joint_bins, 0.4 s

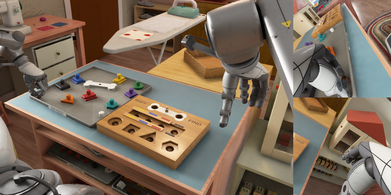R joints 90 92 -54 108 -88 85 -140, 529 -320 291, 0 0 -100, 100 0 0, 104, tips 9 -10 133, 25 112 135, 7 113 135, -11 113 131. L joints 34 115 -54 107 153 -54 -83, 416 533 22, 2 -5 -100, -42 91 -5, 2, tips 17 -37 123, 19 -63 124, 7 -47 75, -11 -44 66. Torso joints 543. Camera 33 -536 611, 61 61 -50, 71 -70 1

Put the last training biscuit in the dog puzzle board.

128 128 128 128 128 128 128 255 128 128 128 128 128 128 128 128 128 128 128 128 138 135 147 140 122 123 164 0 128 128 128 128 128 128 128 128 128 128 128 128 128
